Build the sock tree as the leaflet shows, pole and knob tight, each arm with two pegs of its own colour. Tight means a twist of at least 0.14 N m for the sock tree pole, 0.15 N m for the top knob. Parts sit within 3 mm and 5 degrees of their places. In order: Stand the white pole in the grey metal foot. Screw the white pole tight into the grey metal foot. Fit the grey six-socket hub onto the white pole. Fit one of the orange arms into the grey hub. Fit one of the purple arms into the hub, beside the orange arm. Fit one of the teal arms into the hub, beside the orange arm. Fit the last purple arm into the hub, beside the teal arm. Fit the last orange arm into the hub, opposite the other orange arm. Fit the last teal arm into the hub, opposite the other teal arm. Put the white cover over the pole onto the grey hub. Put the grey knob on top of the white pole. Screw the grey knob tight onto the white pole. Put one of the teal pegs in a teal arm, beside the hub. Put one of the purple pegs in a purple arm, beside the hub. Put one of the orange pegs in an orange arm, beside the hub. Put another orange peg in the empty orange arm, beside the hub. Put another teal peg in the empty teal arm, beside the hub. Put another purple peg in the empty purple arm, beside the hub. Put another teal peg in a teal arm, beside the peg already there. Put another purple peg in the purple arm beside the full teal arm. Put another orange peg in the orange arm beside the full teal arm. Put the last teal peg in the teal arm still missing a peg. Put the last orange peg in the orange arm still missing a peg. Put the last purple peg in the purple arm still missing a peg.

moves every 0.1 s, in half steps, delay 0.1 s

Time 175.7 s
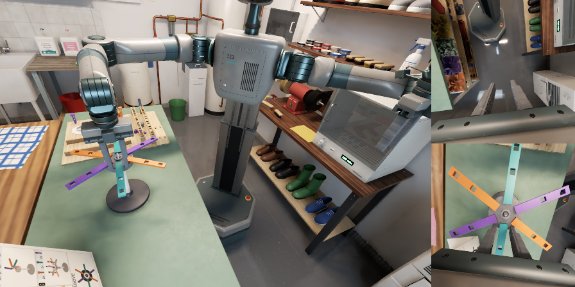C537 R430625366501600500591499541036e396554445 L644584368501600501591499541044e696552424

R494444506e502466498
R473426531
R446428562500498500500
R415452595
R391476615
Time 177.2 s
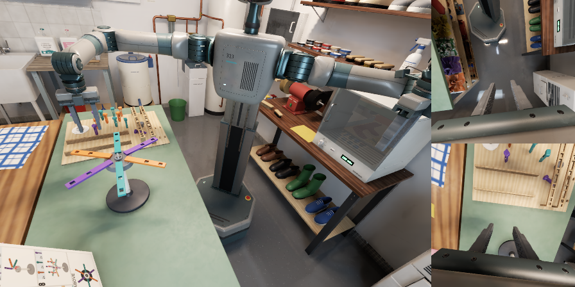C537 R376629423501600500590499544055e377555508 L644583368501600501591499541044e696552424

R386568623
R388566623
R386566623
R388568623
R386568623500498502500
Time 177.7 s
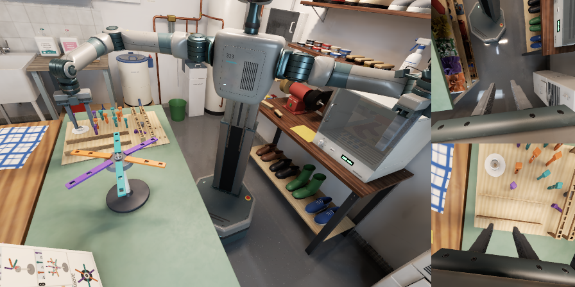C537 R353643447501600500590499544055e379557526 L644583368501600501591499541044e696551424

R388568623
R387566621
R387566621
R389566619
R395566613
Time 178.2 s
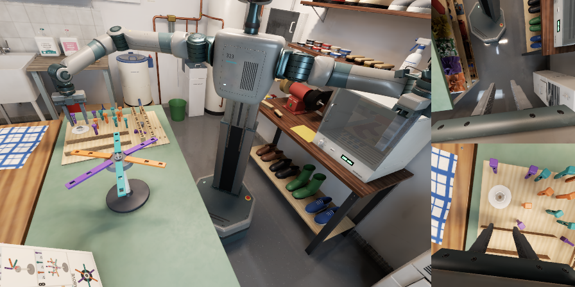C537 R330657472501600500589499545055e380559532 L644583368501600501591499541044e696551424

R417564590500498502500
R442558564
R469540533
R488520514500500502500
hold
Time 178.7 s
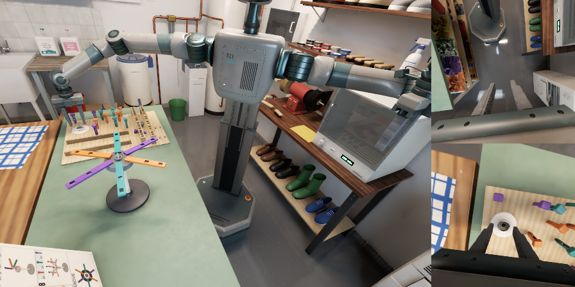C537 R318668484501600500589499546055e380562528 L644583368501600501591499541044e696551424

hold
hold
hold
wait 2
R504498498
R506498498
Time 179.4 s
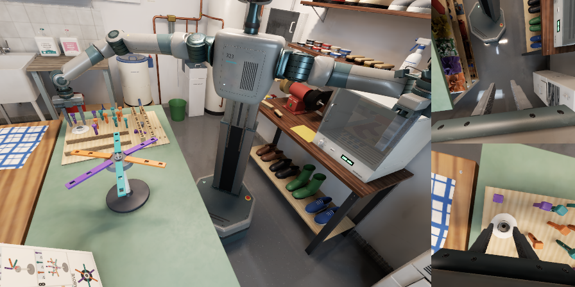C537 R319668484500600500589500546055e380562529 L644583368501600501591499541044e696551424

hold
hold
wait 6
R502512502
R504526502
R504538502
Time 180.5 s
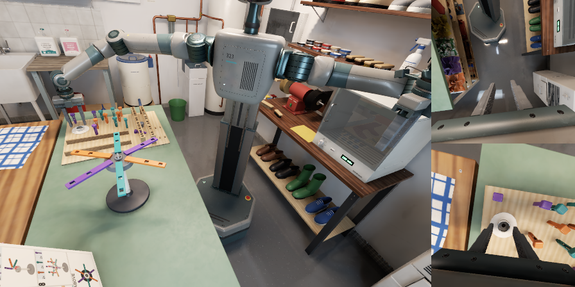C537 R319669484500600500589500546055e380563528 L644583368501600501591499541044e696551424

R502538502
R502526502
hold
hold
R502498502498502502477
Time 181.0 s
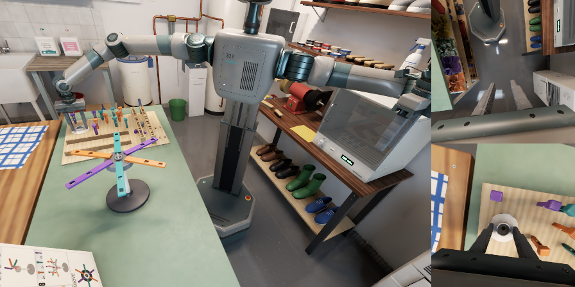C537 R319675484500600500589499546055e380565526 L644583368501600501591499541044e696551424

hold
hold
R500498500500500500500
hold
hold
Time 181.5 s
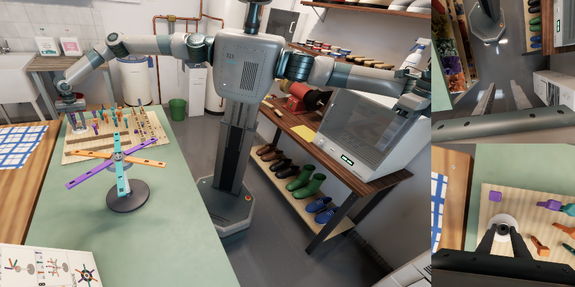C537 R319675484500600500589500545039e380565526 L644583368501600501591499541044e696551424

R502498500500500500490
hold
R502498502
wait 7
R500498502
hold
hold
hold
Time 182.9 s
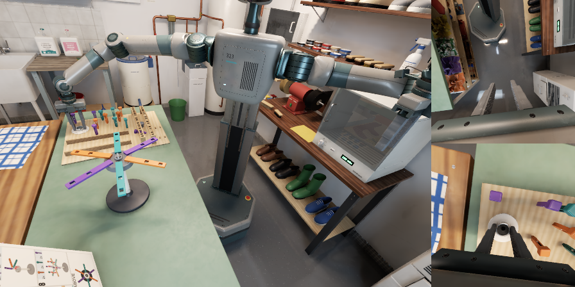C537 R319675484500600500589500545039e380565526 L644583368501600501591499541044e696551424

R502470502
R502440502
R502400502
R510380498
R537386465
R570406430
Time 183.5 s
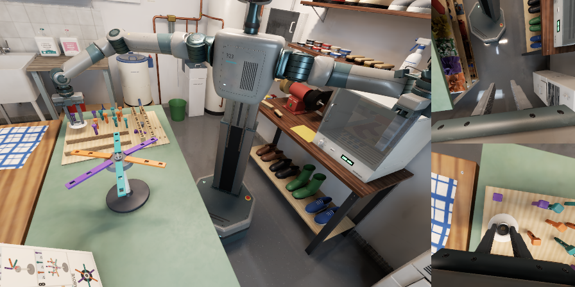C537 R320658483500600500589501545039e381559534 L644583368501600501591499541044e696551424

R595426401
R609436389
R613438385
R615438385
R615436385
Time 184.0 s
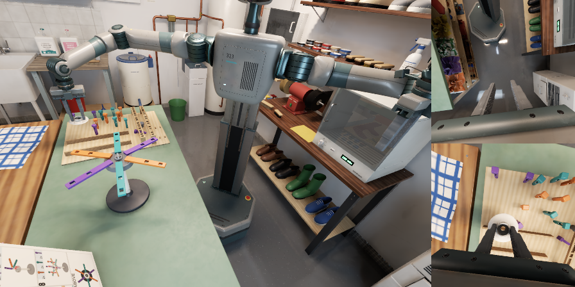C537 R338646463499600500589501545039e381557534 L644584368501600501591499541044e696551424

R615438385
R615438383e484502432
R613438383e486502420
R613438385e485496410
R613438385
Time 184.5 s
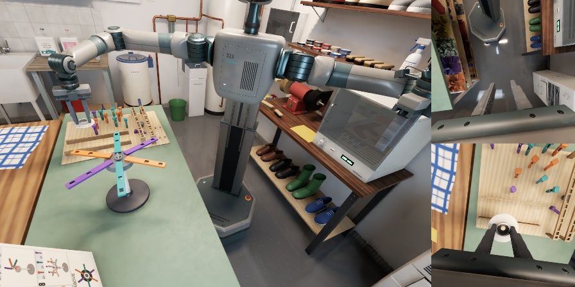C537 R361634440499600500589501545039e378557521 L644583368501600501591499541044e696551424

R615438385
R615436385
R615438385
R613438385
R615442385
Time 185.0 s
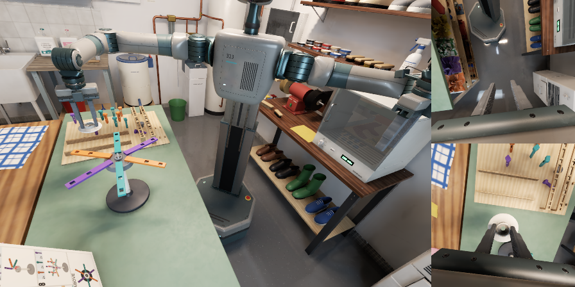C537 R384622416500600500589500545039e377556498 L644584368501600501591499541044e696552424

R615446383e522484357
R617456381e530482355
R617464379
R619474379
R619484379
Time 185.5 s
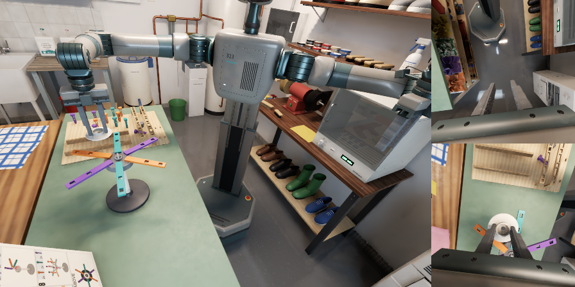C537 R409612389500600500589500545039e384554470 L644584368501600501591499541044e696551424

R617492381
R611498387e572498370
R589512411e561502396
R562522438
R533522469
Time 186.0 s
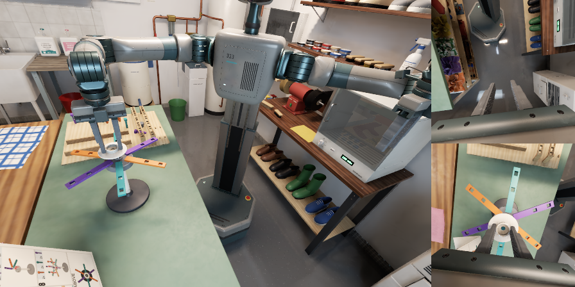C537 R428612368500600500589500545039e396553446 L644584368501600501591499541044e696552424

R512514490
hold
hold
hold
hold
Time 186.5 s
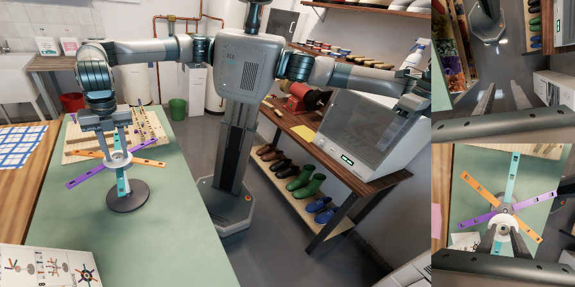C537 R431615366500600500589500545039e397554444 L644584368501600501591499541044e696551424

hold
hold
R496498504
hold
hold
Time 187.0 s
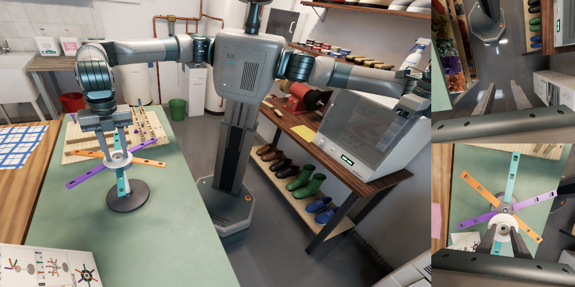C537 R431615366500600500589500545039e397554444 L644584368501600501591499541044e696551424

hold
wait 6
R487500526
R475500547
R468508563502500500500
R470516563
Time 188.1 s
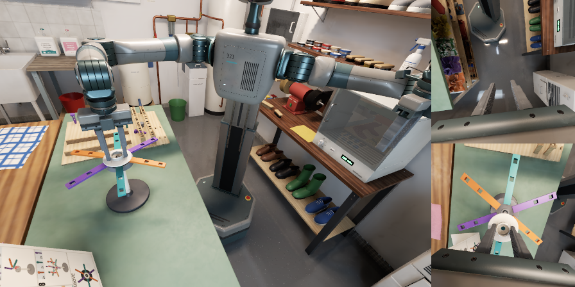C537 R428615371500600499589501545039e394555449 L644584368501600501591499541044e696551424

R477530547
R487536526
R496536510
R498528504
R500516502
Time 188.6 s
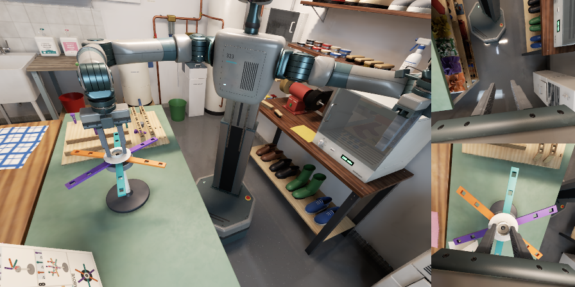C537 R426621376500600501589500545039e391558454 L644584368501600501591499541044e696551424

hold
hold
hold
hold
hold
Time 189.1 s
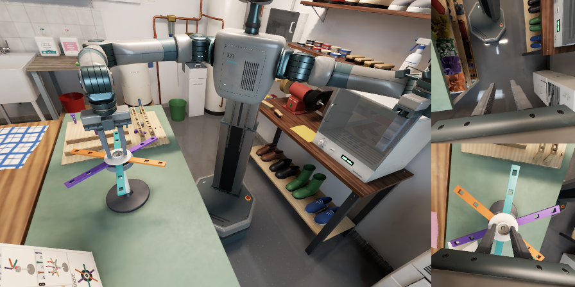C537 R426621376500600501589500545039e391558453 L644584368501600501591499541044e696551424

R498496504
R498482502
R502468496
R508460488
R517466471e521478463
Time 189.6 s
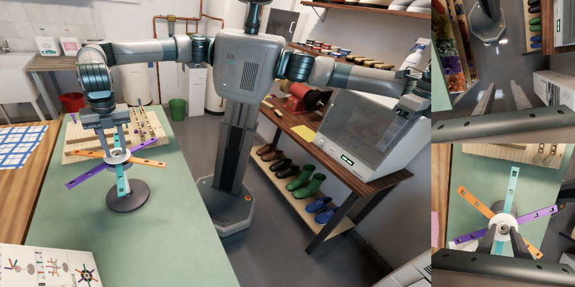C537 R426618375500600501589500545039e392557453 L644584368501600501591499541044e696552424

R525480457
R528490447
R525498451
R517498467
hold
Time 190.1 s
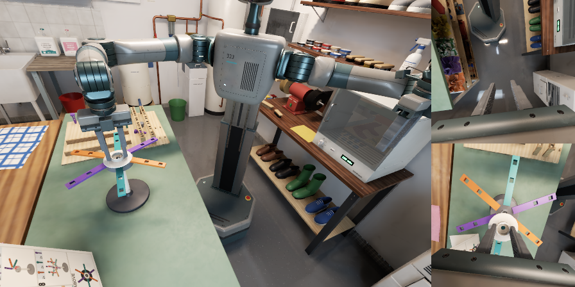C537 R431615366500600501589499545039e397555444 L644584368501600501591499541044e696552424

hold
hold
hold
hold
hold
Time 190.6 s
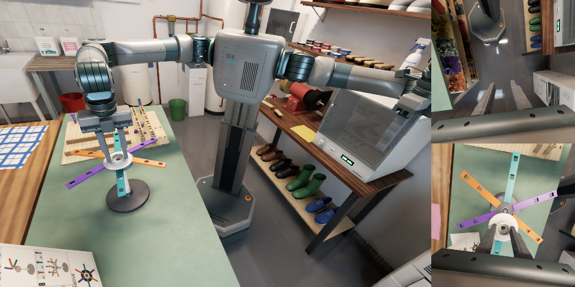C537 R431615366500600501589500545039e397555443 L644584368501600501591499541044e696552424

hold
hold
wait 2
R489498522
R477500543
R468504561
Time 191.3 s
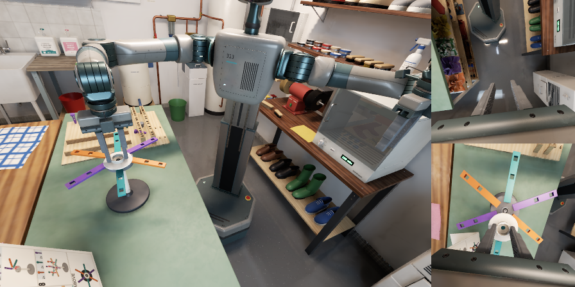C537 R431615367500600501589500545039e396555445 L644584368501600501591499541044e696552424

R466510565
R475520551
R487528528
R496530512
R498526504
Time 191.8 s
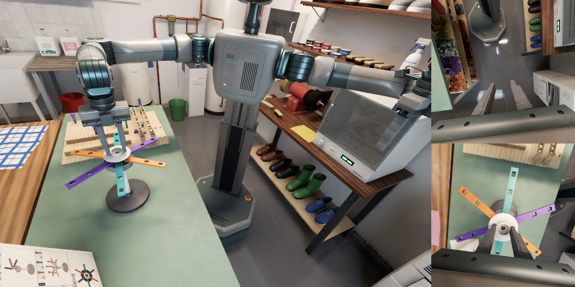C537 R426619376500600500589500545039e391557453 L644583368501600501591499541044e696552424

R498514502
R498506504
hold
hold
hold
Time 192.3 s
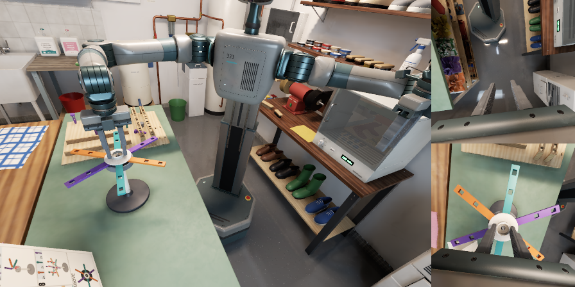C537 R426621376500600500589500545039e391558454 L644584368501600501591499541044e696552424

hold
R498502504500500502516
hold
hold
R500498502500500500500
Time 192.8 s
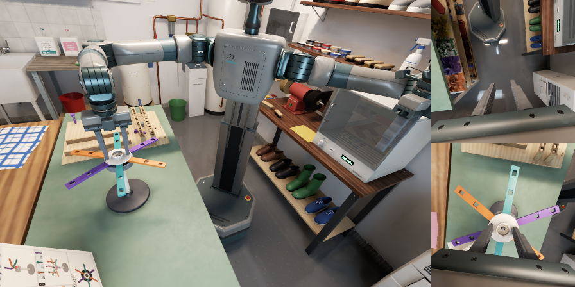C537 R426621376499600501589500545055e391558453 L644584368501600501591499541044e696552424

R500486502
R500462502
R498442502e502468494
R498432504
R498442504
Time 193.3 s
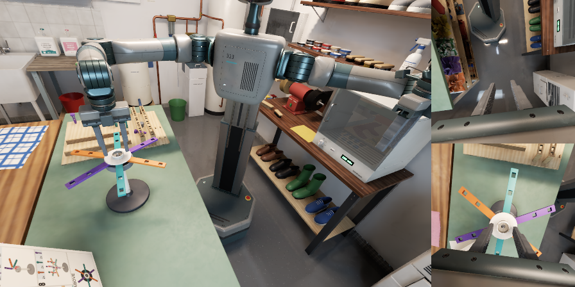C537 R426613376499600501589500545055e391555453 L644584368501600501591499541044e696552424

R500462504
hold
hold
hold
hold
B500502496
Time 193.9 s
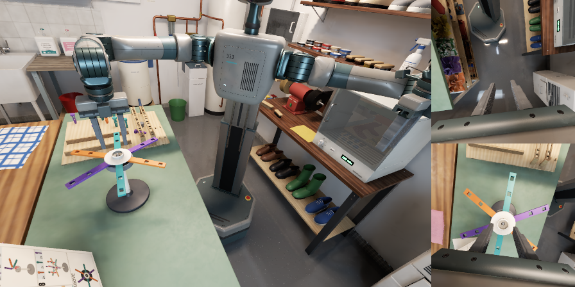C537 R426610376499600501589500545055e391552453 L644584368501600501591499541044e696552424

B499508484
B499516467
B499524450
B499530439
B499534432
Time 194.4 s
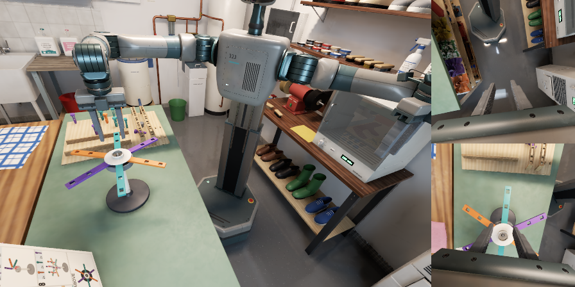C537 R418610390500600501594500533055e395552471 L634583353501600500596499528044e693552402

B499534430
B499532433
B499528443
B499521456
B499512473
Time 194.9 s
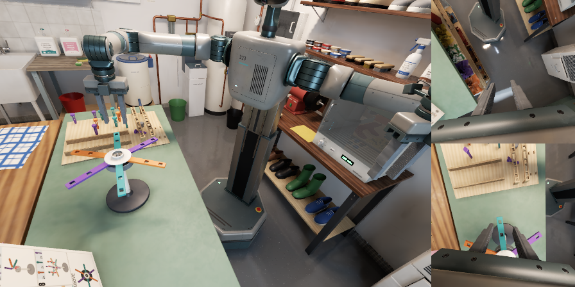C537 R412610414500600501599500512055e406552499 L615584332501600501600499507044e683552367

hold
hold
hold
hold
hold
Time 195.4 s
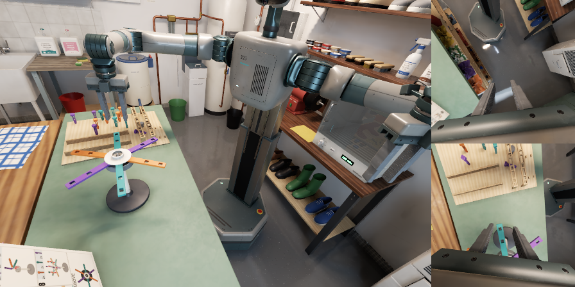C537 R411610417500600501599500510055e407552501 L612583331501600500600499505044e681552364

R503508528514478504491
R502520558528454507500
R503538596540434511500e500490502
R502550622544428515500e497488522
R502558642545426521500e495500540 Le496500496
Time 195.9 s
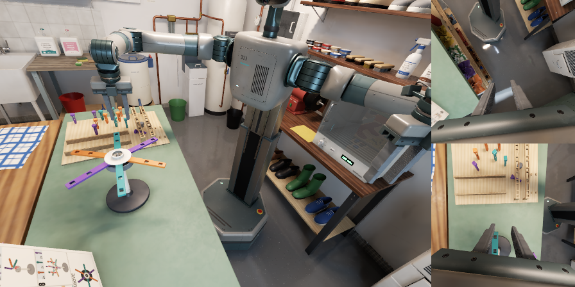C537 R412616431489597520590501543046e407551502 L613584331501600500600499505044e682551365

R500560652543428525500
R500562652539428529500
R498562648537428533500
R494562642533426537500
R486562632529426539500
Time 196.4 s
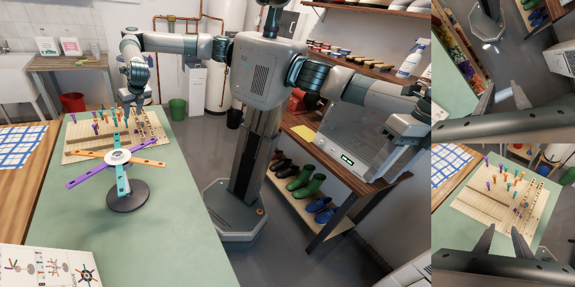C537 R412628458459586530561501579046e406555514 L613584331501600500600499505044e682552365

R451558597523428541500
R412558565519428541500e506528576
R379558552515430544500e509518600
R368556564511430546500e520516637
R387550601505434544500e539514687
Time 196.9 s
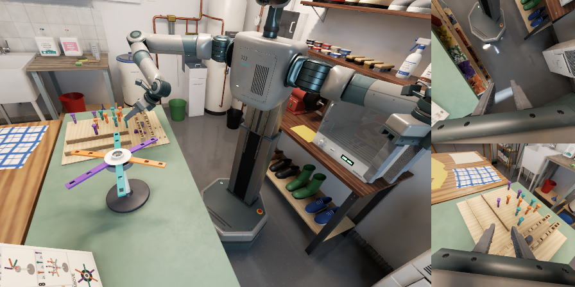C537 R392641475422563508511500599046e407561533 L612584330501600501600499505044e681552364

R418544638499440540500
R453538661497444536500
R505534656495450532500
R554530638495456528500
R590528619495460524500
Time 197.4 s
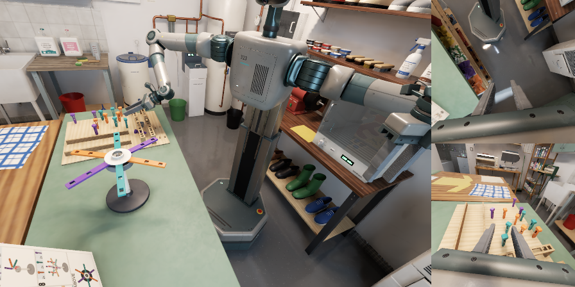C537 R389649504413543477475500597046e423563575 L613583332501600500600499505044e681552365

R607528603493462522500
R620530563493466520500
R631536520492470516500
R612532493494478512500
R570520486
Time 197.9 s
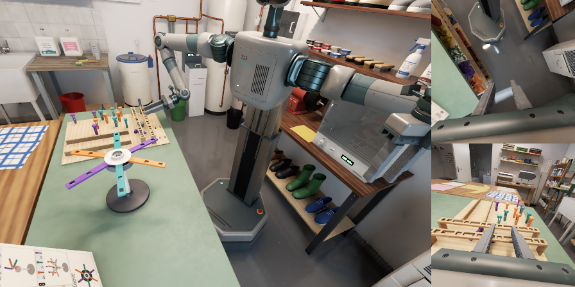C537 R412656513415531458455500589046e425570576 L612584331501600500600499505044e681551364

R530508493
R510500498
hold
hold
hold
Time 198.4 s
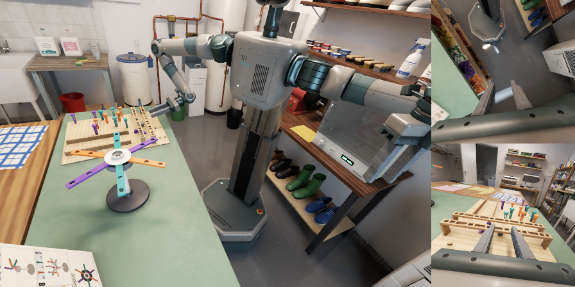C537 R414656512415530457455500589046e424573573 L613583331501600500600499505044e681552364

hold
hold
hold
hold
R500524500e500522492
R500548498498500500500e502544484
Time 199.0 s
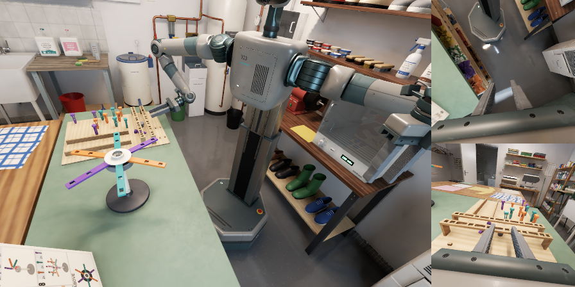C537 R414657512415530457455500589046e423574572 L613584331501600500600499505044e681552364

R500564496e501558476
R500562496e503554480
R498544496e506536492
R494526496500500500500e506518502
R480514491e506504508
